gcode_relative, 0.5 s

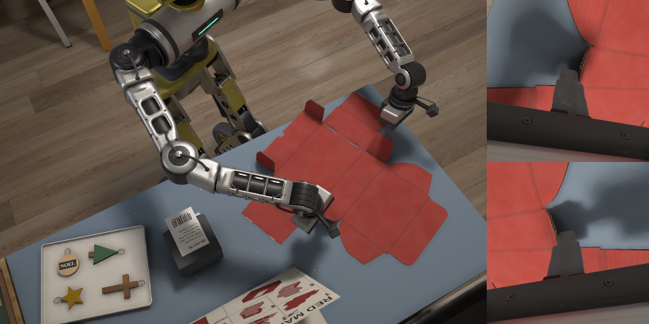R 619 -157 57, 14 28 -95, 2 -96 -28, 0. L 623 167 56, 13 -28 -95, -5 -96 28, 0. Base. Camera 792 -608 1235, -33 34 -88, 76 65 -4

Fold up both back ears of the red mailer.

T1 G91 G1 X-0.9 Y58.0 Z-0.3 A4.2 B0.0 C0.8 S0.0
T2 G91 G1 X-2.3 Y-58.3 Z0.0 A-4.2 B-0.1 C-0.8 S0.0
